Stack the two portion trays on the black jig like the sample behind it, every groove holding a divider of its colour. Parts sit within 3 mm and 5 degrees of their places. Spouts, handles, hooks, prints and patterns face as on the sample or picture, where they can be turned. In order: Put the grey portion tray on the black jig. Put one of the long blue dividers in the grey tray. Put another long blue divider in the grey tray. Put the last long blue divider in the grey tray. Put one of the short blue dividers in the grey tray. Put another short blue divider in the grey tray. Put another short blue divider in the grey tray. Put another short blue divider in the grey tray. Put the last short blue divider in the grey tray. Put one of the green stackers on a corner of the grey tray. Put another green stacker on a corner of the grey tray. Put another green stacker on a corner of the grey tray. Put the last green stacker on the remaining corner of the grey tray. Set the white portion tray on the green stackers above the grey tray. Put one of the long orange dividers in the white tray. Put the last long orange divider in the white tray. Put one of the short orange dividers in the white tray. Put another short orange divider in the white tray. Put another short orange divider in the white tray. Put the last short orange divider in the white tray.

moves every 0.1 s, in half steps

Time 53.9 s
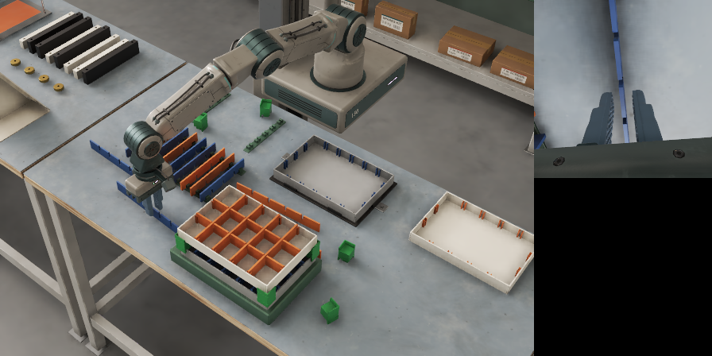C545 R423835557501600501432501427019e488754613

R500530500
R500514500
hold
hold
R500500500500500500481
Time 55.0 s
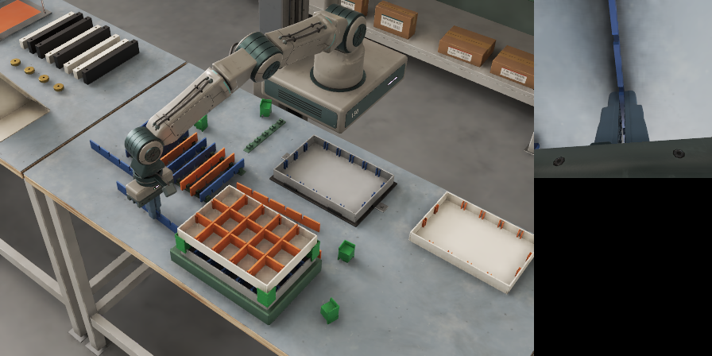C545 R423838557501600501432501427003e487756613

R501478503
R503456504
R508442506e521460504
R521438520
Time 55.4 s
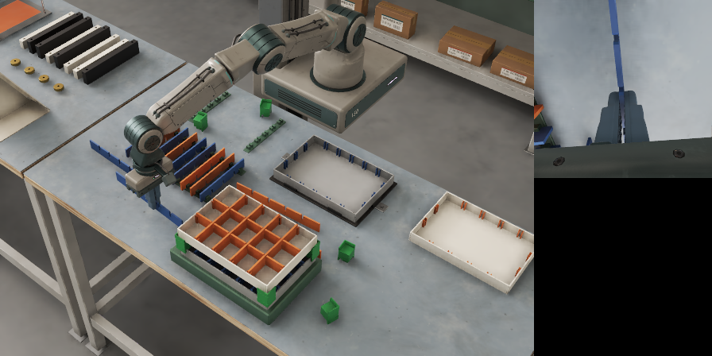C545 R424828559500600500432501427003e489751613

R534446534500498500500
R540464541
R541482542
R549494545499500497500
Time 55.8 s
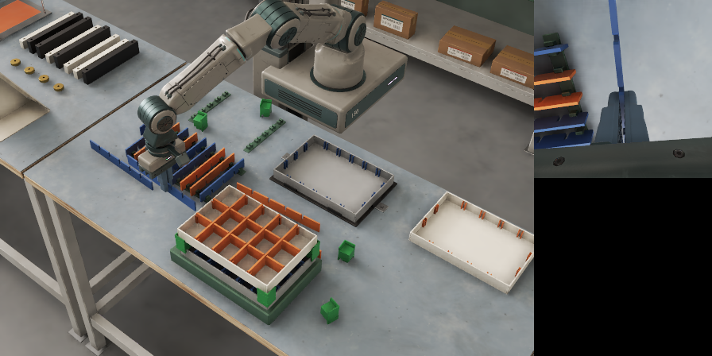C545 R431822566500600500432500426003e497735616

R557496550
R572496557498498499500
R583496561
R591494558501498498500
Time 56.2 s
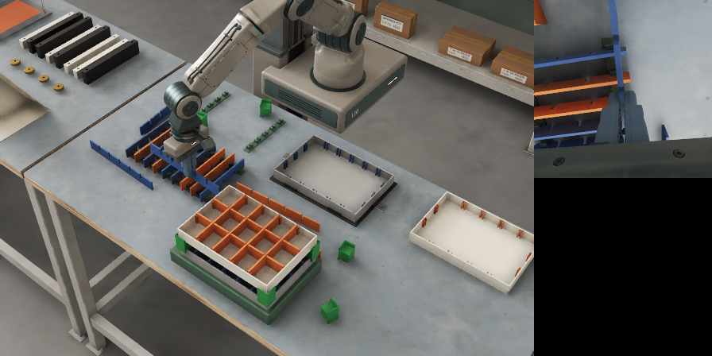C545 R448821579501600499433500426003e507719623

R595494556
R598496546499498497500
R601496539
R605494532
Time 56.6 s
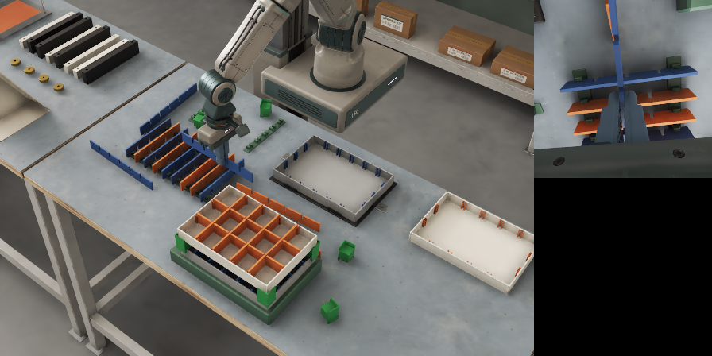C545 R468820588502600498434500425003e518707631

R607494524501498498500e561462529
R609494511499498497500
R609494502499498497500
R608494495499498497500
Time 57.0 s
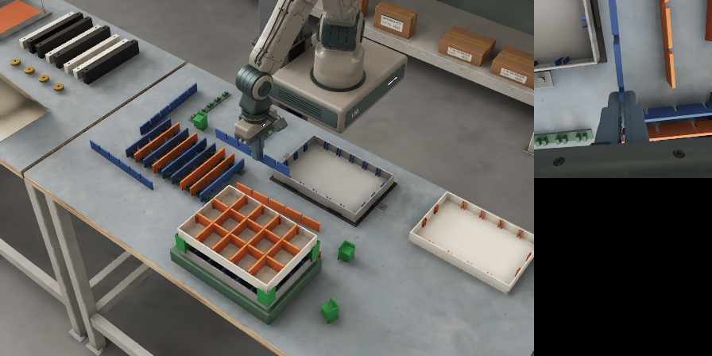C545 R490819591503600498435500424003e530699638

R608496488
R608496479499498497500
R605494471
R603494466
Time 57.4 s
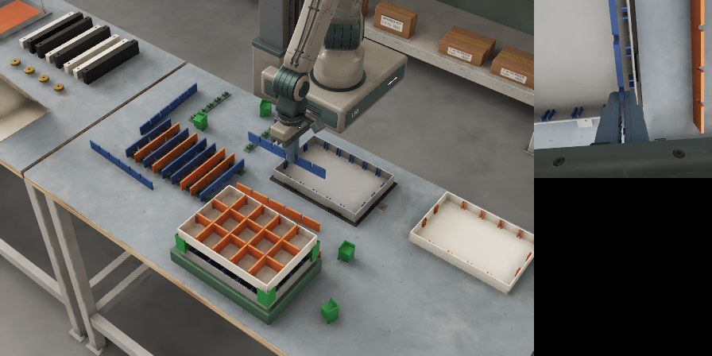C545 R513818587504600497436500423003e540696642

R601496462499498497500
R594496458
R581500461
R561512469
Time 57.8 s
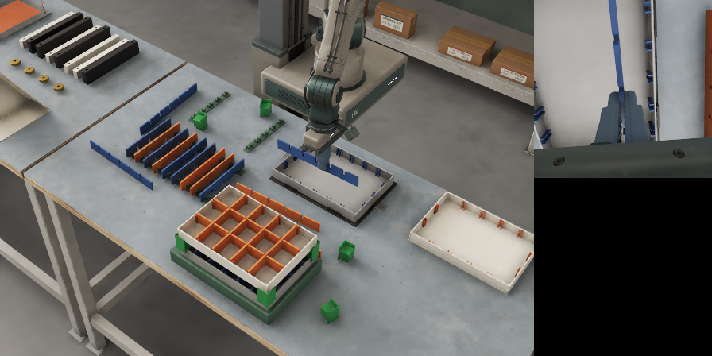C545 R531818579505600497437501423003e547697641

R540524480498498499500
R519526490
R506522497
R500514500
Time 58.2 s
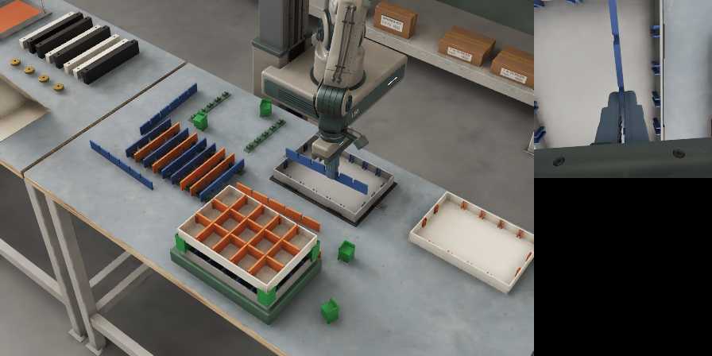C545 R535822577505600496437500422003e549699637

hold
hold
R500500500
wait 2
R499506497
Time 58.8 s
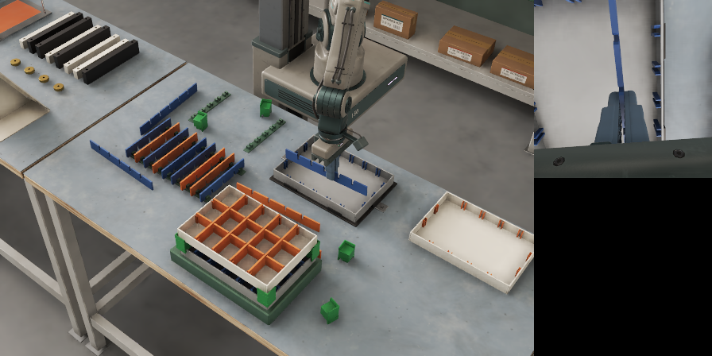C545 R535823577505600496437500422003e549699636

R499514497501500503500
R499518497
R500518500
R498518504
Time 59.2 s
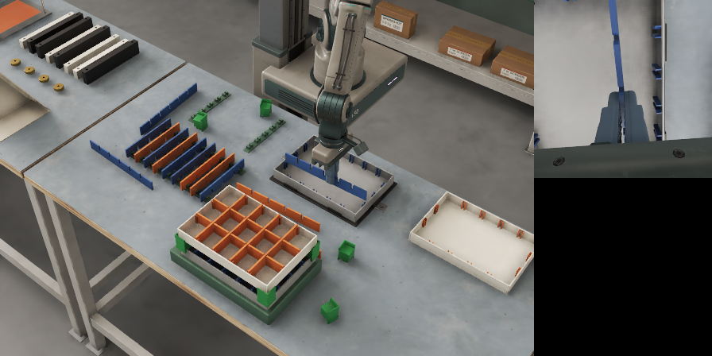C545 R535827577504600497437500422003e549701634

R496520503
R497518501502500501500
R499516502
R502518501503498504500
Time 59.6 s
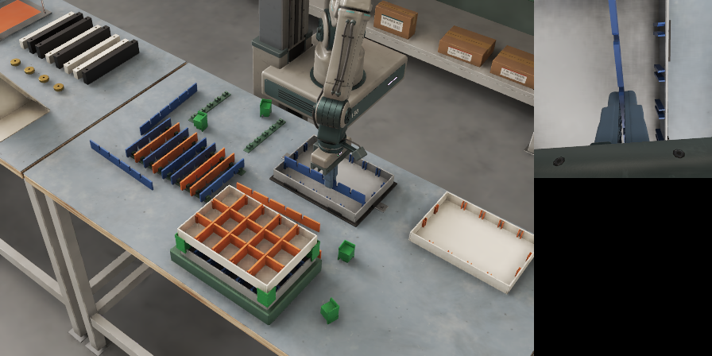C545 R534831577504600498437501422003e549703631

R502522501503498506500
R501522498503500506500
R501518498504500505500
hold
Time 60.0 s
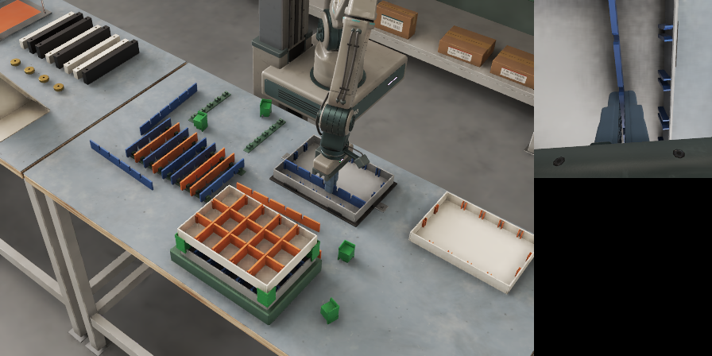C545 R535835577500600501438500422003e551705627

hold
R500502500
hold
R500500500500500500517
hold
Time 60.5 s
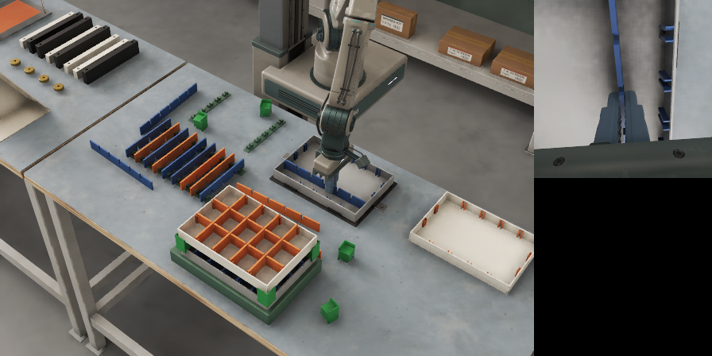C545 R535835577500600501438500422004e551706627

hold
hold
hold
hold
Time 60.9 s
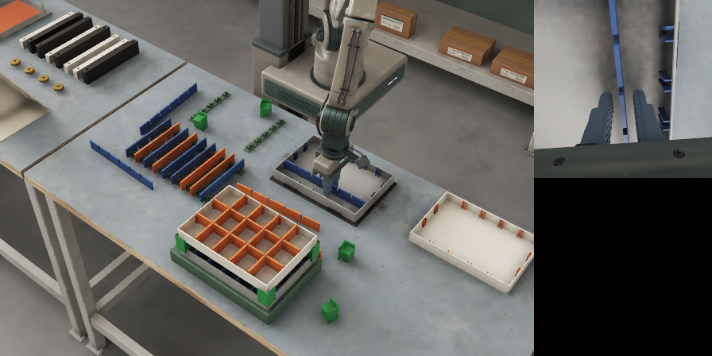C545 R535835577500600501438500422020e551706627

hold
R500490500
R500478500
R499456502
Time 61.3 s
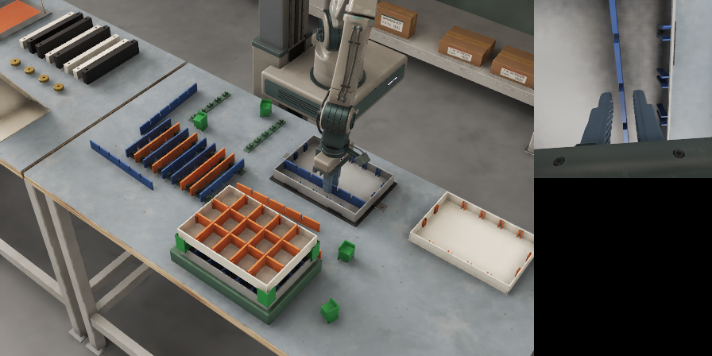C545 R535832577500600501438500422020e552705628

R495442506500502500500
R480448517500508500500
R463464533500516500500
R443482549500524500500
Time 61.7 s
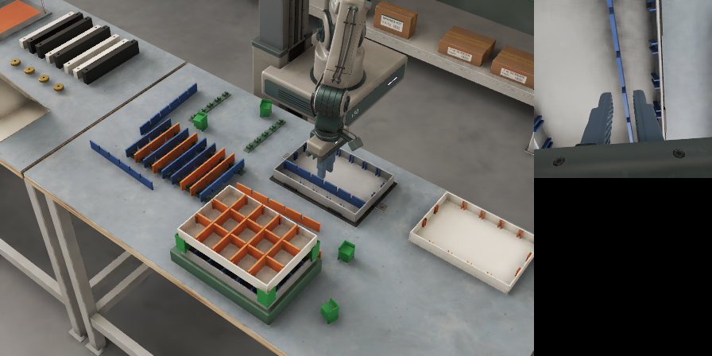C545 R529823582500600501432500427020e550699636

R427492563500530500500
R416498571500534500500e475488523
R413500572500534500500
R415500573500534500500
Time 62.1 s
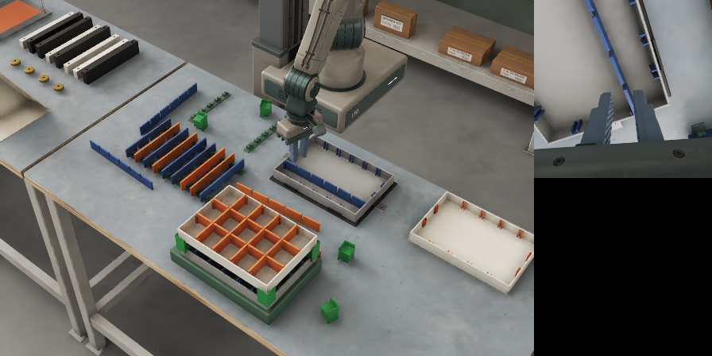C545 R512822596500600500417500445020e545696642

R414500575500534500500
R414498575500534500500
R415498573502534501500
R415498573502534501500
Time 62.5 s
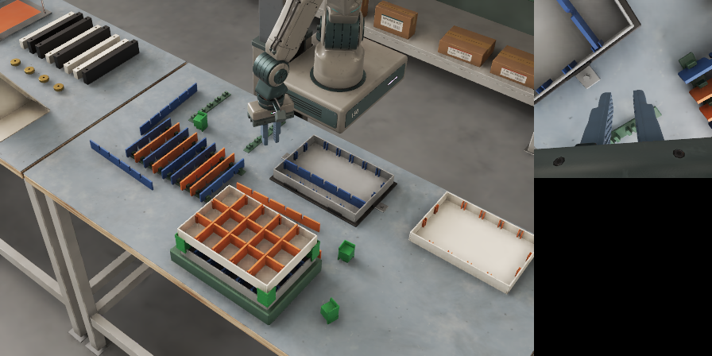C545 R494822611500600500406500467020e537695646

R414500575502536501500
R414500575500536500500
R413498572500534500500
R412498574500534500500
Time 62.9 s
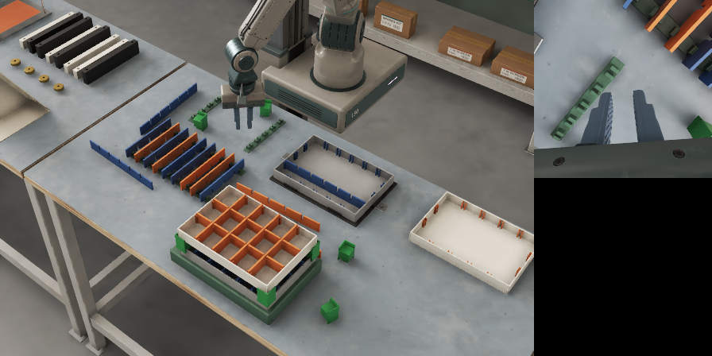C545 R478822624500600500401500489020e529695647

R415498573502534501500
R414498575501534503500
R415498573499534502500
R414500575500534500500e446522490
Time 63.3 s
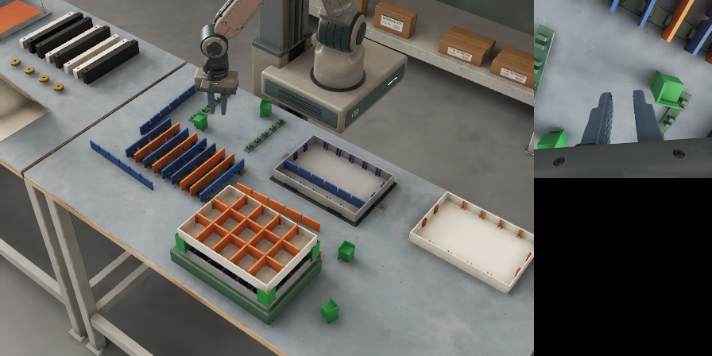C545 R457821641500600500401500517020e519698647

R413500572500534500500
R413498572502534501500
R415498573501536503500
R418498572500534500500
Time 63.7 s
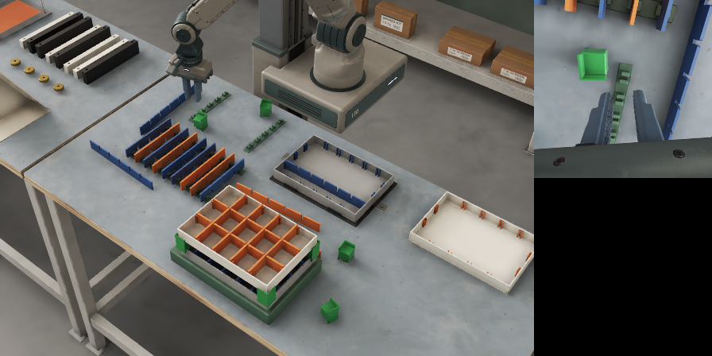C545 R439821655500600500409500541020e506704646

R422500568500532500500
R432508557500526500500
R451516542499520502500
R472524524501512503500
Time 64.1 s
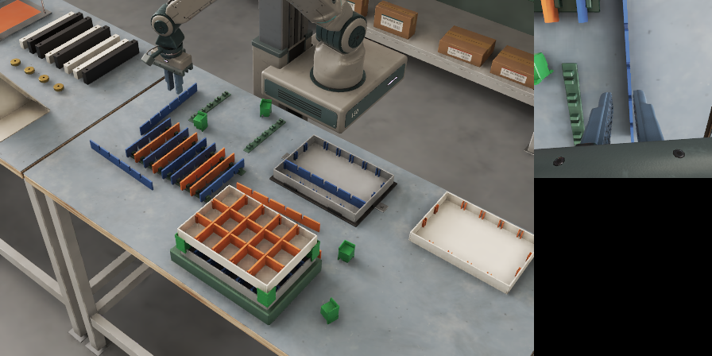C545 R426823666500600500417501556020e494710647

R488528510
R496520503
R500512500500500500500
hold
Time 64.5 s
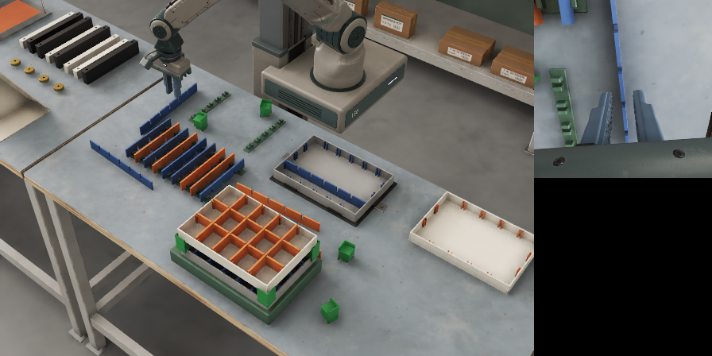C545 R425827667500600500418500557020e491713647

hold
hold
hold
R498510499
R497522496
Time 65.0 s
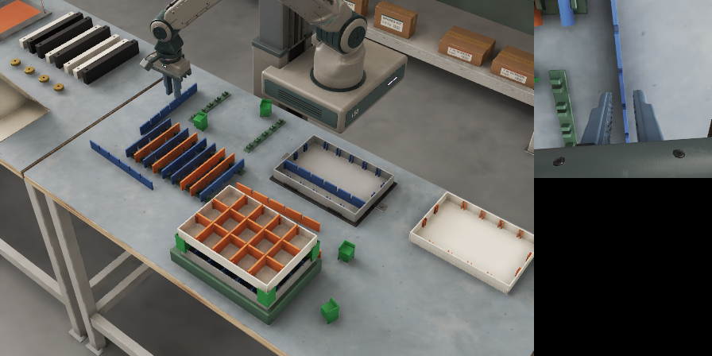C545 R425828666500600500418500557020e491713646

R497534496
R499540497
R500538500
R500530500
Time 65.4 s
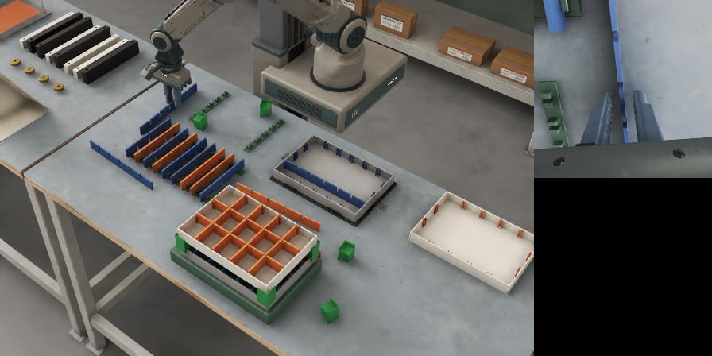C545 R425836666500600500418500557020e487717646

R502516501
hold
hold
R500500500500500500480
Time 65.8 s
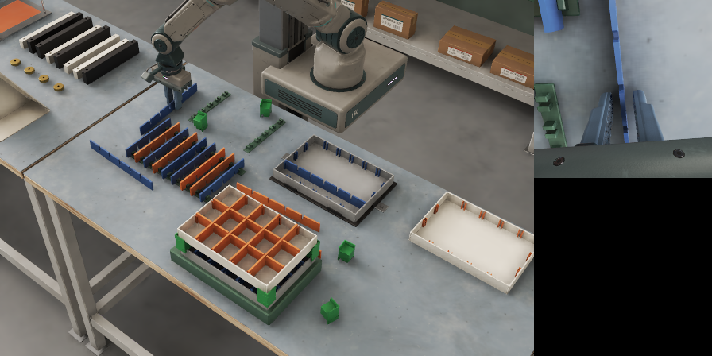C545 R425837666500600500418500557020e486718646

hold
hold
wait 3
R500490500e505498494
R500476500
